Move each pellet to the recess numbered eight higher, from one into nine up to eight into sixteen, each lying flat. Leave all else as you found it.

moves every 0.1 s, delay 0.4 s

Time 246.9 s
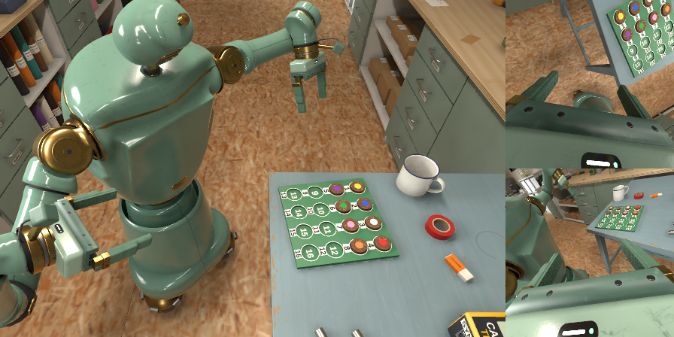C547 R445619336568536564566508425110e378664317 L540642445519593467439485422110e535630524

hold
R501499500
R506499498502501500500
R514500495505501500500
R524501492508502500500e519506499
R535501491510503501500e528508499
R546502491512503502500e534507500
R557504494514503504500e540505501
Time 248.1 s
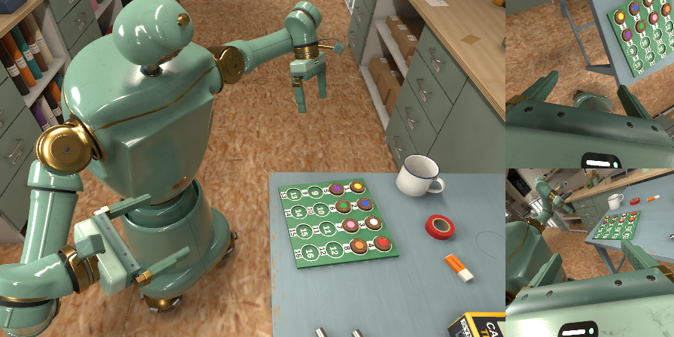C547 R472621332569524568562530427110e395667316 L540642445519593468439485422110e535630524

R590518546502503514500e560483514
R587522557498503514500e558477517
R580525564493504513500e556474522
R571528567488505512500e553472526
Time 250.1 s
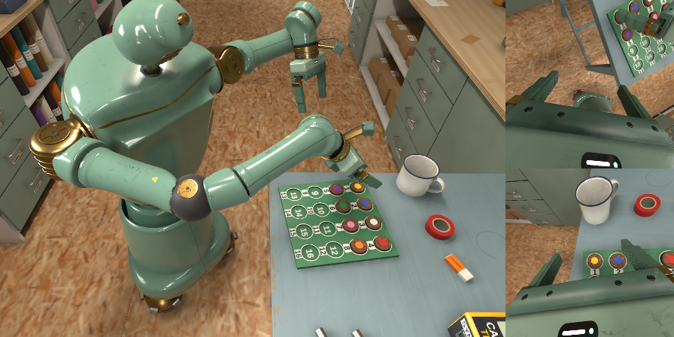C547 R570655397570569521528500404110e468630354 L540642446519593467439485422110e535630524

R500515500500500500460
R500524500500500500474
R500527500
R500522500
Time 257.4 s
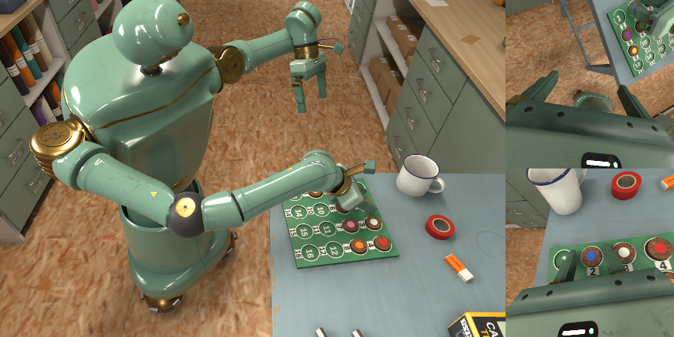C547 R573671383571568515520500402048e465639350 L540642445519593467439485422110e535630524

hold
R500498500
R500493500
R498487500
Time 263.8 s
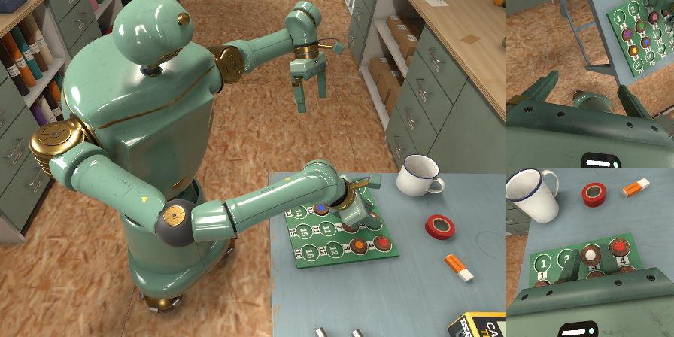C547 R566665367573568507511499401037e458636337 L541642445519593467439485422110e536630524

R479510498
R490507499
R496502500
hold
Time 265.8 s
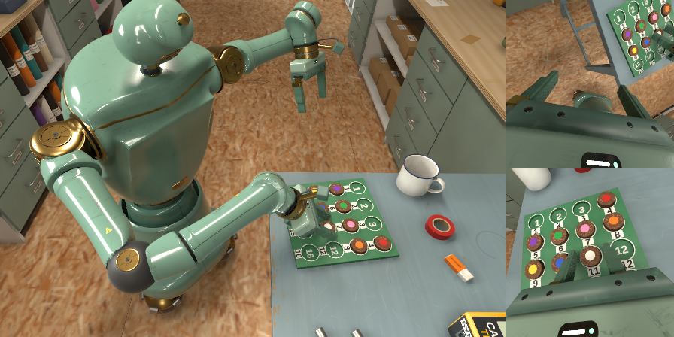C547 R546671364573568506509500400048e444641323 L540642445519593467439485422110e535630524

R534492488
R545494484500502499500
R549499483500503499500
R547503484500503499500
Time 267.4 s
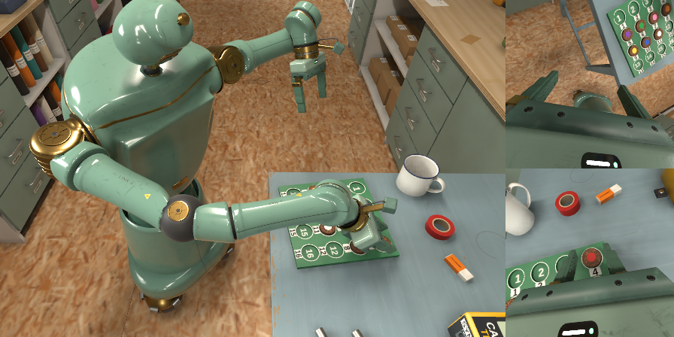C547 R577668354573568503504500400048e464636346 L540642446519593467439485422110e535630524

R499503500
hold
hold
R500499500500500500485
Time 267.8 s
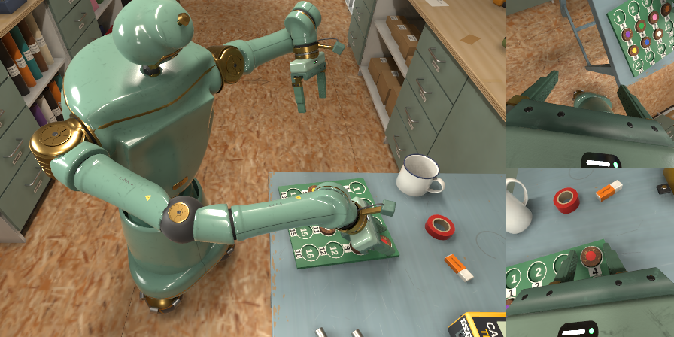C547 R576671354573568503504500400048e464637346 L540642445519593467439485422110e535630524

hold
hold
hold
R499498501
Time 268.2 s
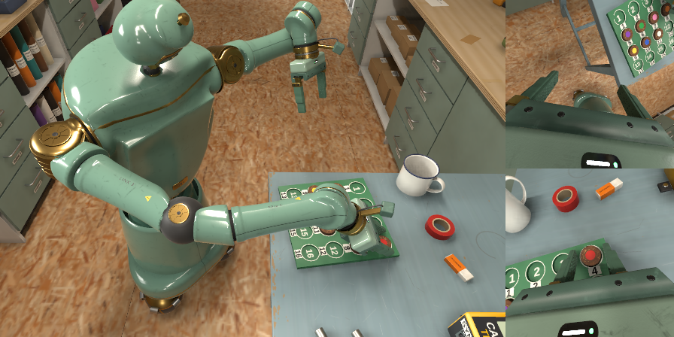C547 R576672354573568503504500400043e464637346 L540642445519593467439485422110e535630524

R499492501
R498487500
R491486499500501500500
R481488498
R467490496500501500500
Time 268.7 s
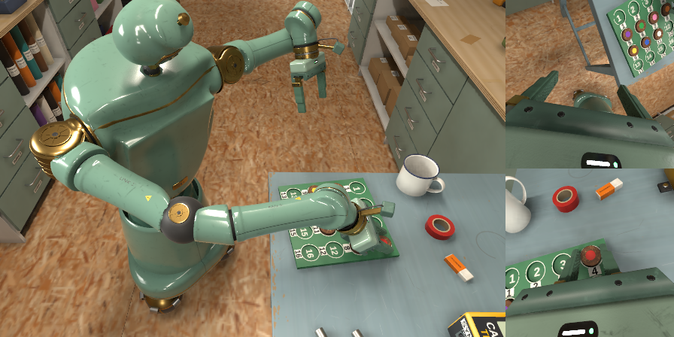C547 R576671354573568503504500400037e464637346 L540642445519593467439485422110e535630524

R456494495
R452499495501501501500
R455504496501502501500e467508470
R467509497
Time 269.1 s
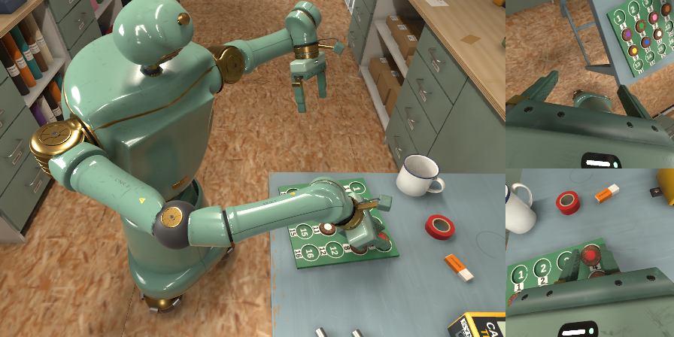C547 R571665353574567502503499400037e457635335 L540642445519593467439485422110e536630524

R479511498500501501500
R490507500
R497502500
hold
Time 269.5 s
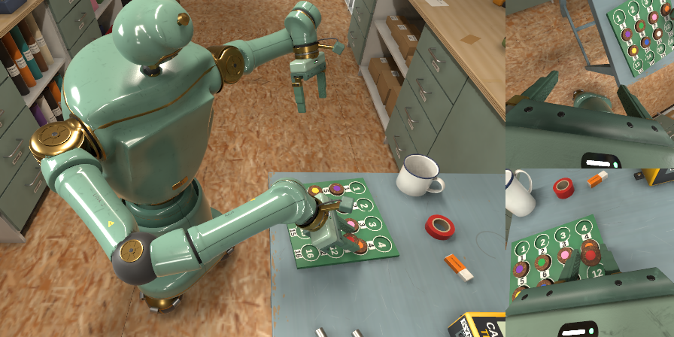C547 R551666351574567500500500400037e443638322 L540642445519593467439485422110e536630524

hold
hold
R499499501
hold
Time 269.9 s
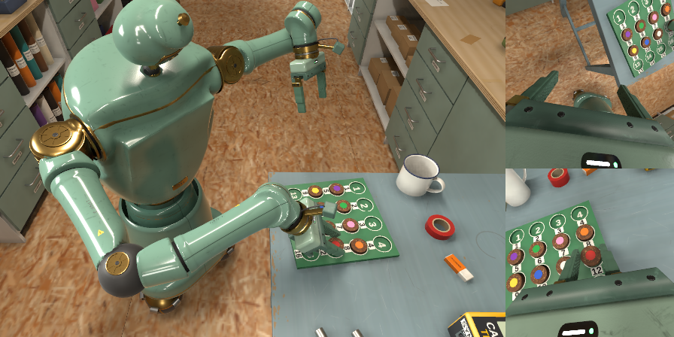C547 R548668350573568499499500400037e441639321 L540642445519593467439485422110e536630524

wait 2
R500505500
R500509500
R500507500
R500503500500500500511
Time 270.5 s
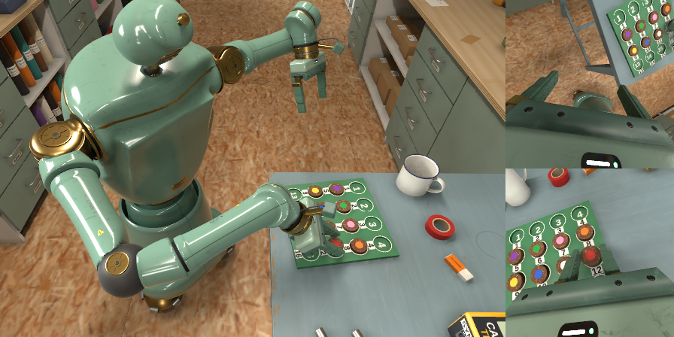C547 R548668350573568499500500400037e441639321 L540642445519593467439485422110e536630524

hold
R499498501
R499493501
R500488501
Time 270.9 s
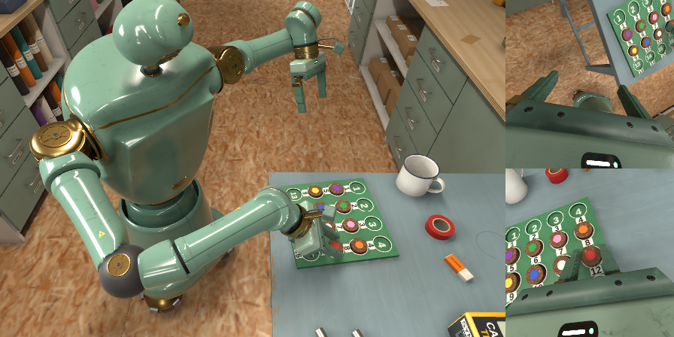C547 R548671350573568499499500400048e441641321 L540642445519593467439485422110e536630524

R501488508500498500500
R503490517500496500500
R506492529500495500500
R507494538500494501500
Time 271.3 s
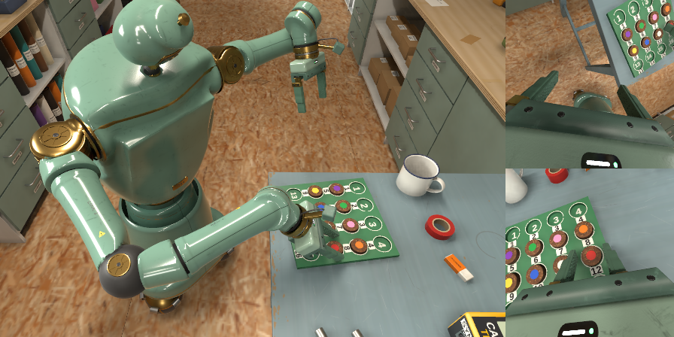C547 R548670350573568499499500400048e441640321 L540642445519593467439485422110e536630524

R508496543500492501500
R509497544500491500500
R509499545500492500500
R508500545500492501500
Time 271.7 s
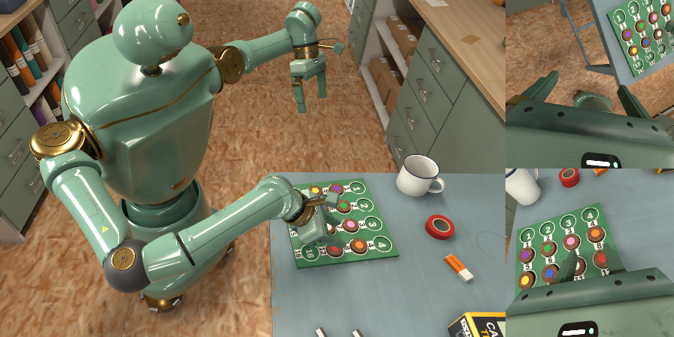C547 R550666360573568504506500400048e447637325 L540642445519593468439485422110e535630524

R507502543500492501500
R506504539500493500500
R505506529500495500500
R503506518500496500500
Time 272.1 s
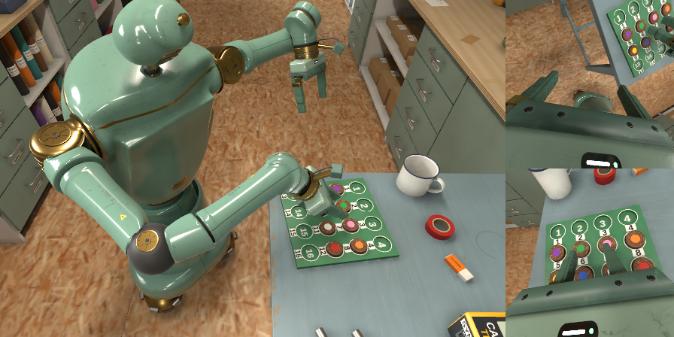C547 R554665380571569513518500402048e456637334 L540642445519593468439485422110e535630524

R501503508
R500500502
hold
hold
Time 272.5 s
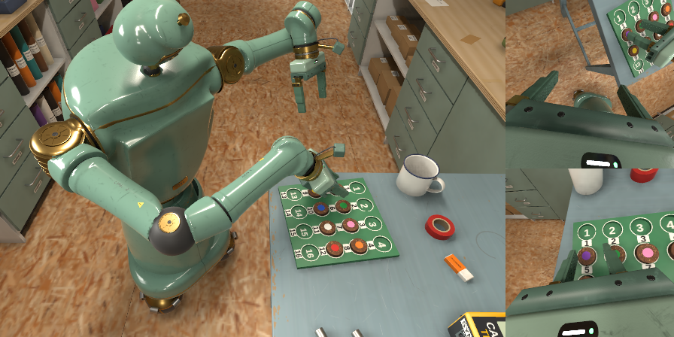C547 R557668395569570520528500404048e461638341 L540642446519593468439485422110e536630524

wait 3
R499505500
R499510500
R499508500
R500503500
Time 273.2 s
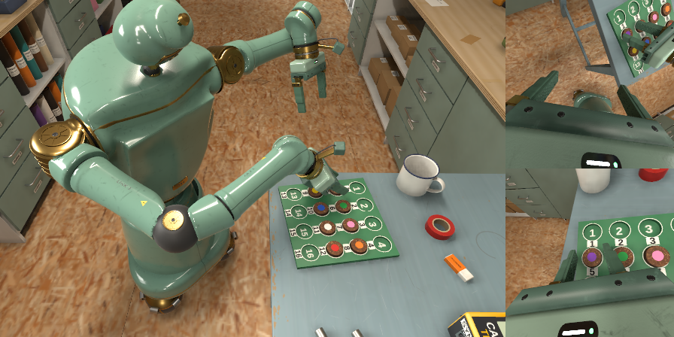C547 R557668396569570520529500404048e461638342 L540642446519593467439485422110e536630524

hold
hold
R499499500500500500485
hold
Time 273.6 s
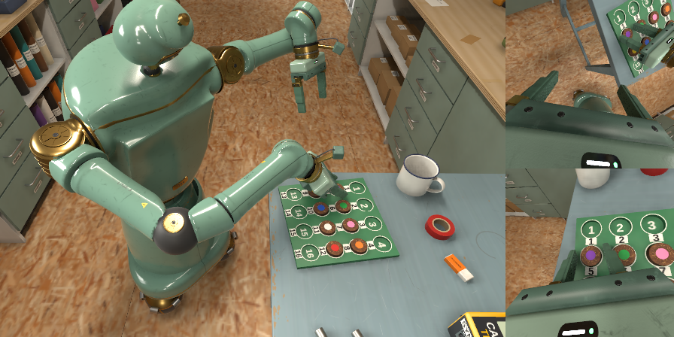C547 R557671395569570520528500404048e461640342 L540642445519593467439485422110e536630524

hold
hold
hold
R499493500
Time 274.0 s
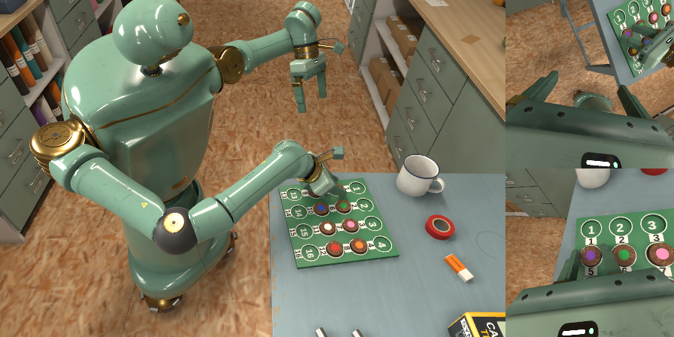C547 R557671395569570520528500404037e461640342 L540642445519593467439485422110e536630524

R498487500
R490486499
R481487498
R468490497
R457494496500501501500
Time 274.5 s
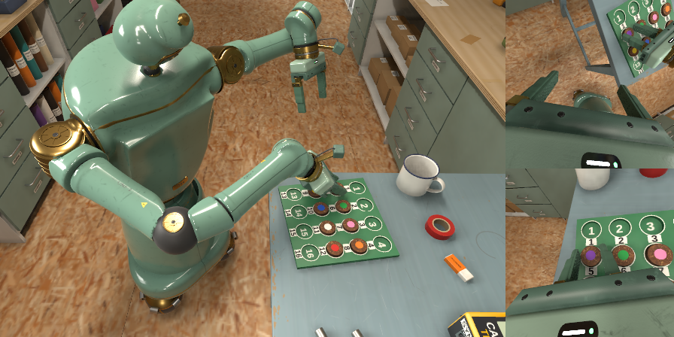C547 R556669395569570520529500404037e461639341 L540642445519593467439485422110e536630524

R452500495
R455505495
R466509496
R479510498
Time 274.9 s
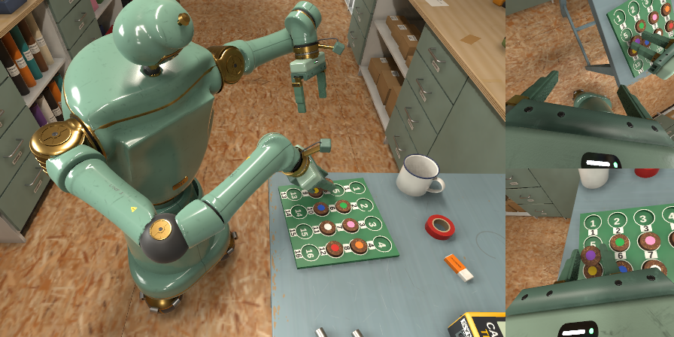C547 R543664394569570520528500404037e454636332 L540642445519593467439485422110e536630524

R490507500
R497502500500500500500
hold
hold
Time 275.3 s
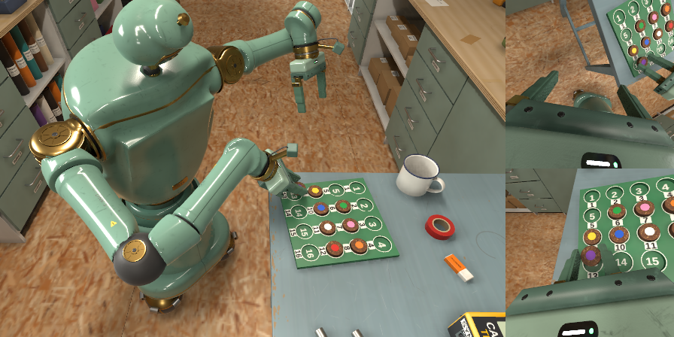C547 R529668392569570519527500404037e446638325 L540642445519593467439485422110e536630524

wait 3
R499505500
R499510500
R500508500
R500503500500500500511
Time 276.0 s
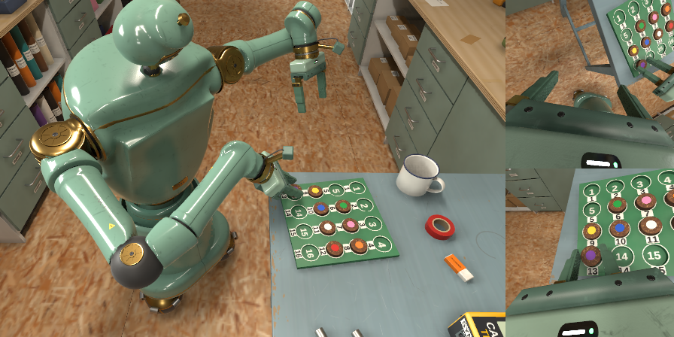C547 R528668392569570519527500404037e446639324 L540642445519593467439485422110e536630524

hold
hold
hold
R500499500
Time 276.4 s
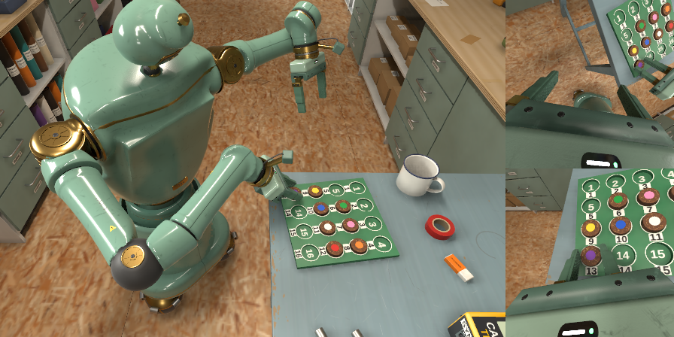C547 R528671392569570520528500404048e445641324 L540642445519593467439485422110e536630524

R500493500
R501487499
R509487497500501500500
R520490493500502500500
R534493488500503500500
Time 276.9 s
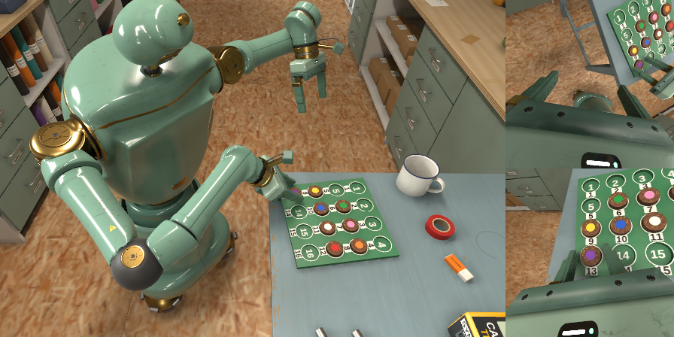C547 R528670392569570520527500404048e446640324 L540642445519593467439485422110e536630524

R544496484500504500500
R549499482500504499500
R546503483500504499500
R534506487
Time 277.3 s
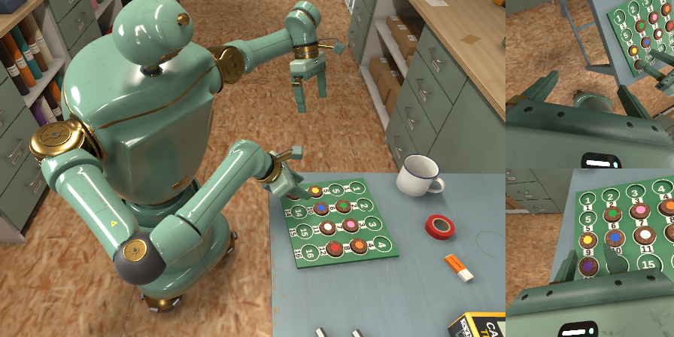C547 R537666389569570518525500403048e449637327 L540642446519593468439485422110e536630524

R521507492500502499500
R509505496
hold
hold
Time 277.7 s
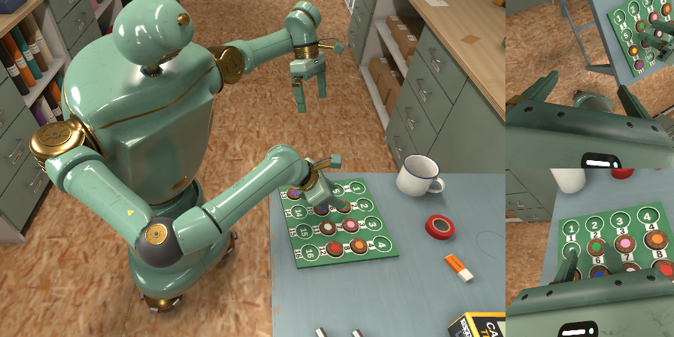C547 R557668381570570514520500402048e457638335 L540642446519593468439485422110e535630524

hold
hold
hold
R500499500
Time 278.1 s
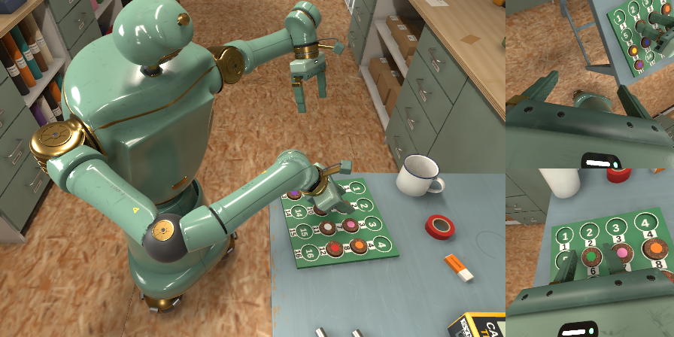C547 R558669381570570514519500402048e457639337 L540642445519593467439485422110e536630524

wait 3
R500504501
R500509501
R499507501
R499503500
hold
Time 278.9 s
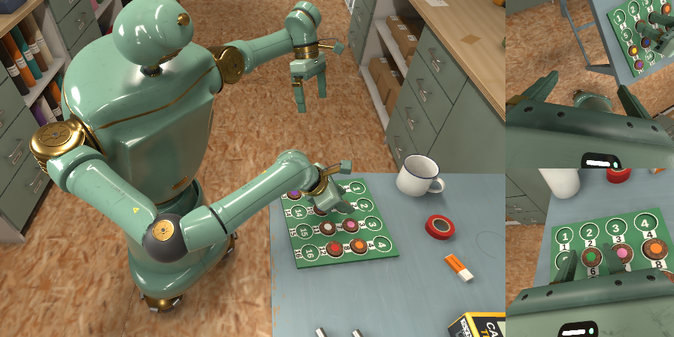C547 R559670381570570514519500402048e457639337 L540642446519593467439485422110e536630524

hold
R499499501500500500485
hold
R500499500
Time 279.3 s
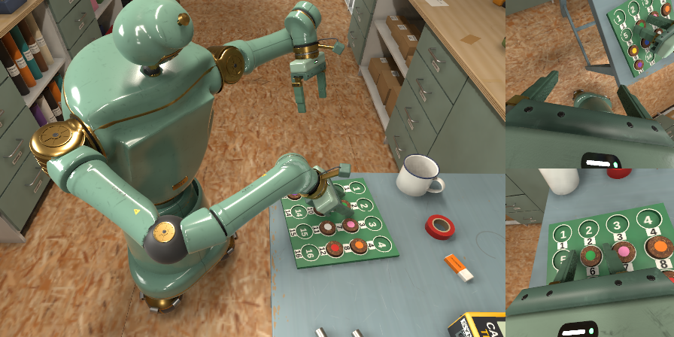C547 R559672381570570514519500402048e457640337 L540642445519593467439485422110e536630524

hold
hold
R499493501
R497487500
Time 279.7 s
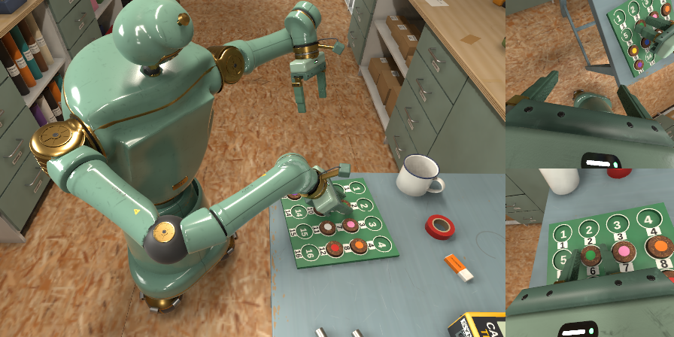C547 R559672381570570514519500402037e457640337 L540642446519593467439485422110e536630524

R490486499
R481487498
R468490496500501500500
R457494495
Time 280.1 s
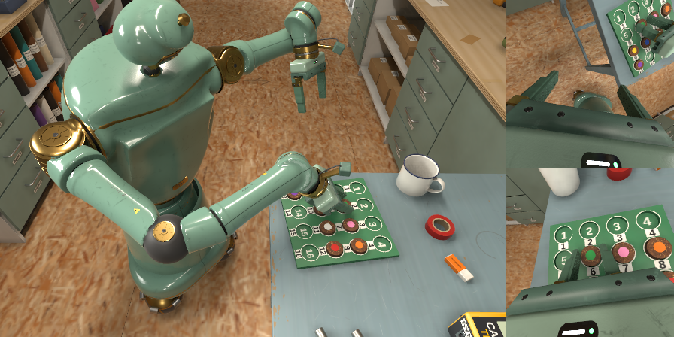C547 R558669381570570514519500402037e457639336 L540642446519593467439485422110e536630524

R453499494500501501500
R456504494500502501500
R467509496
R479511498
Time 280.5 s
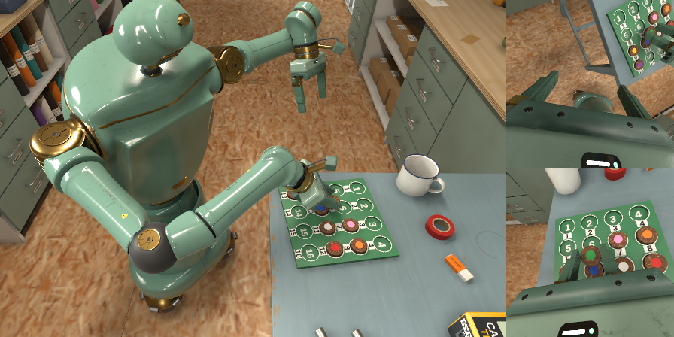C547 R545665379571569513518500402037e450637327 L540642445519593467439485422110e536630524

R489507500
R496502500
hold
hold
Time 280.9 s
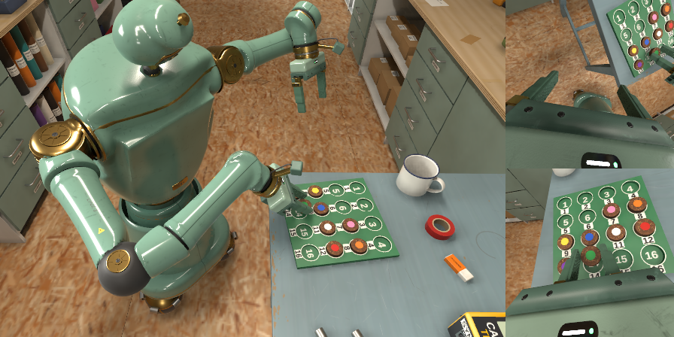C547 R530668377571570512516500401037e441639320 L540642445519593467439485422110e536630524

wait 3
R500505500
R500510500
R500508500
R499503500500500500511
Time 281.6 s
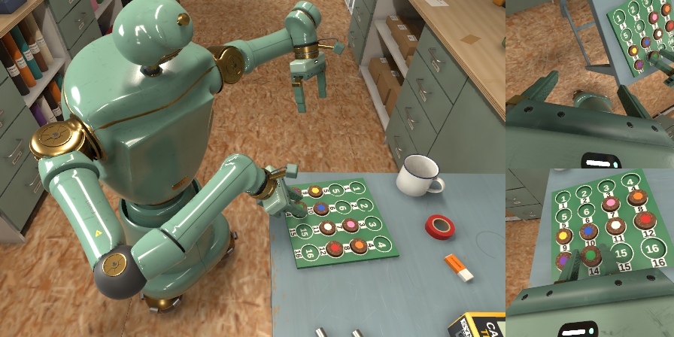C547 R530668377571570512516500401037e440639320 L540642445519593467439485422110e536630524

hold
hold
hold
R500499500
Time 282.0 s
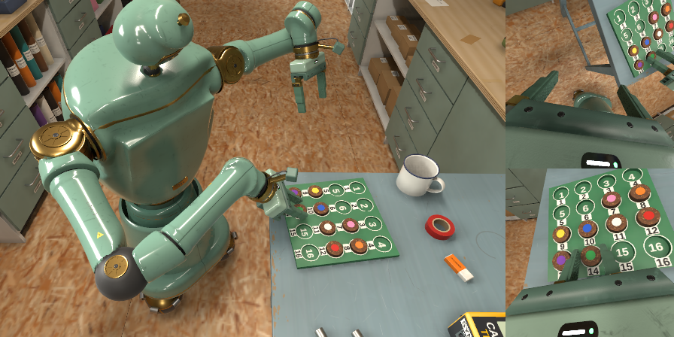C547 R530672377571570512516500401048e440641320 L540642445519593467439485422110e536630524

R500493500
R502487500
R509487497
R519490493500501500500
R534492487500502500500
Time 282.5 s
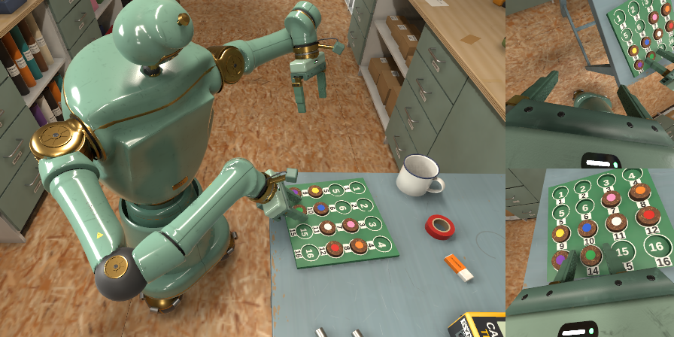C547 R530670377571570512516500401048e440641320 L540642445519593467439485422110e536630524

R545495484500503500500
R548499482500503499500
R546503483500502499500
R534506487499502499500
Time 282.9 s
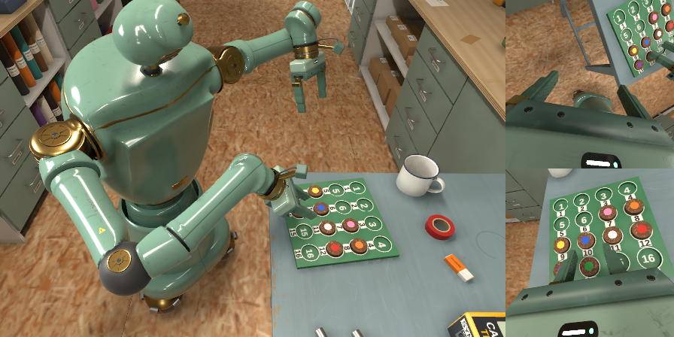C547 R539666374570570511515500401048e444638323 L540642445519593468439485422110e535630524

R521507492499502499500
R509505496
hold
hold
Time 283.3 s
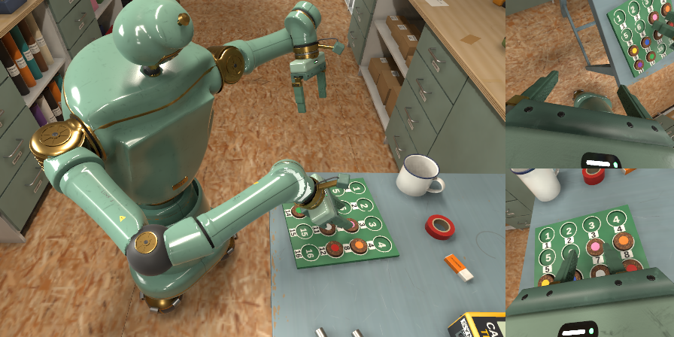C547 R558667367571570508512500401048e453638332 L540642445519593468439485422110e535630524

hold
hold
hold
hold
R500504501
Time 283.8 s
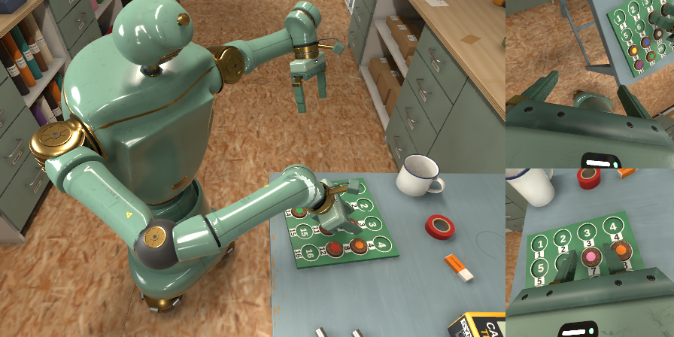C547 R560669366571570508511500401048e455638333 L540642446519593467439485422110e536630524

R500508502
R499507501
R499503500
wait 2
R500500501500500500485
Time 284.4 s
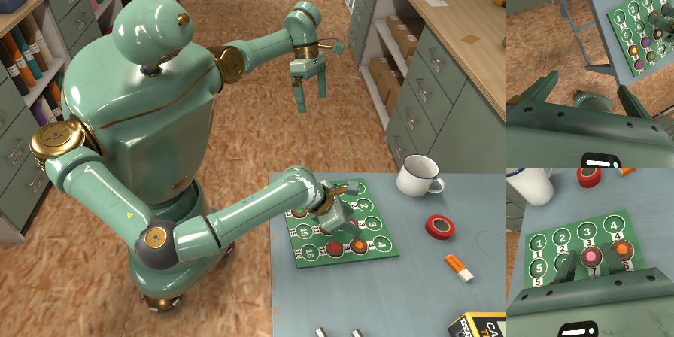C547 R560671367571570508511500401048e455640333 L540642445519593467439485422110e536630524

hold
R499499500
hold
hold
hold
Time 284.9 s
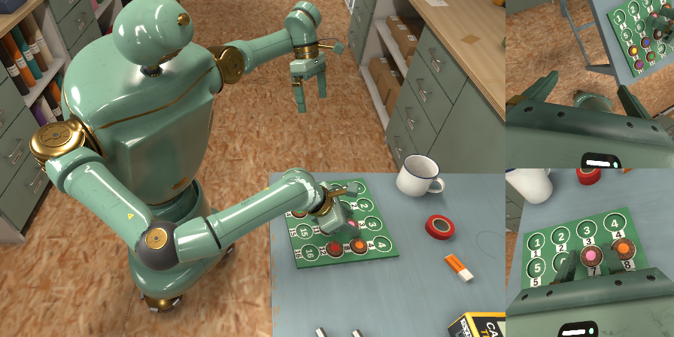C547 R560672367571570508511500401048e455640334 L540642445519593467439485422110e536630524

R500498500
R499493500
R498487500
R490486499
R481487498500501500500
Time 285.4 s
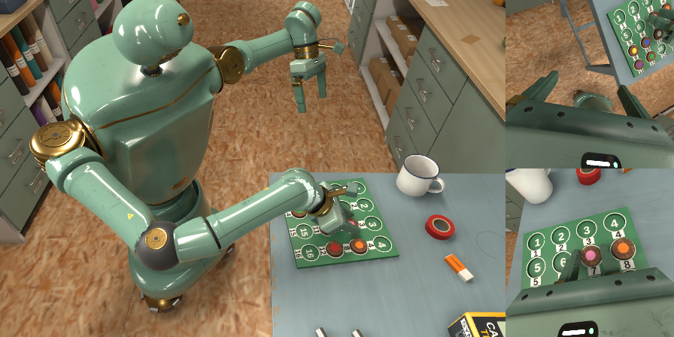C547 R560671366571570507511500401037e455640333 L540642445519593467439485422110e536630524

R468490496
R457494495500501500500
R453500495500502501500
R455505496501502501500
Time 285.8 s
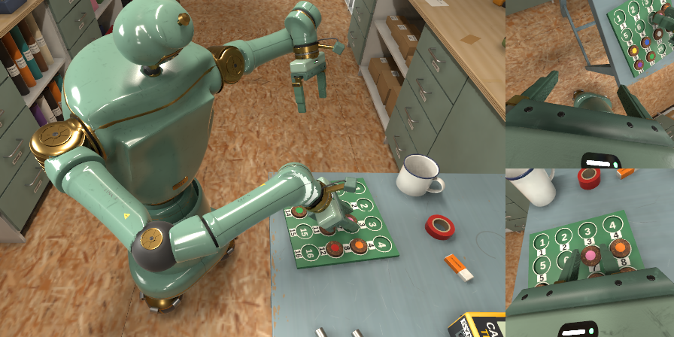C547 R556666366572570507510500400037e452637330 L540642445519593467439485422110e536630524

R466509497
R479510498500501501500
R490507499
hold
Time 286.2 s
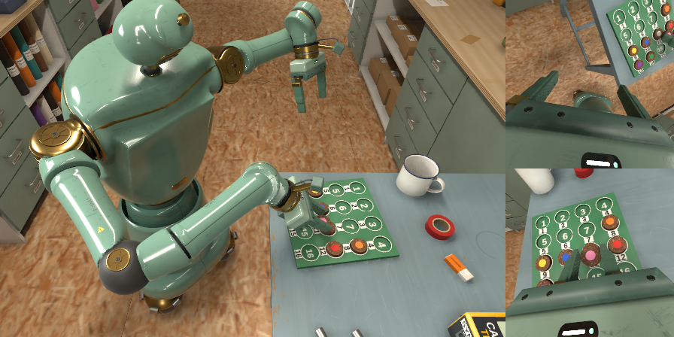C547 R537665364572569505507500400037e439638319 L540642445519593467439485422110e536630524

hold
hold
hold
hold
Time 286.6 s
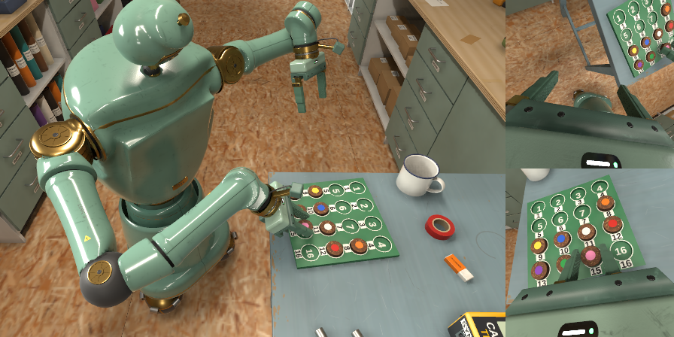C547 R532668363571570505506500400037e435639317 L540642445519593467439485422110e536630524

hold
R500505500e499500499
R500510500
R500508499
R500503499500500500511
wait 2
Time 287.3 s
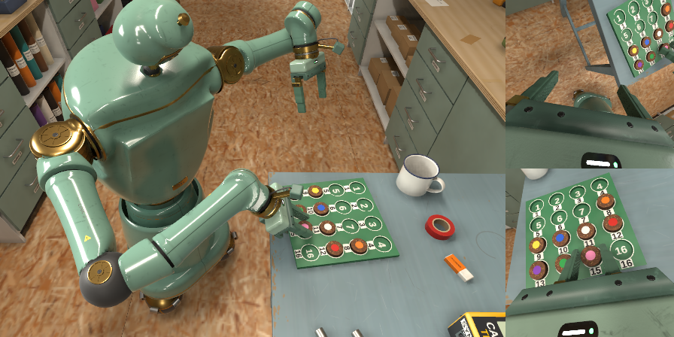C547 R532671363571570505506500400037e435640317 L540642445519593468439485422110e536630524

hold
R499498501
R499493501
R502487499
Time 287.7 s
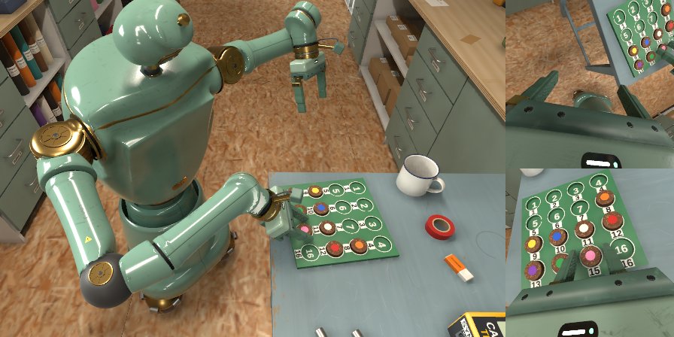C547 R532672363571570505506500400048e435640317 L540642445519593467439485422110e536630524

R510487496
R519490493500501500500
R533492489
R544495484500502499500
R548499482
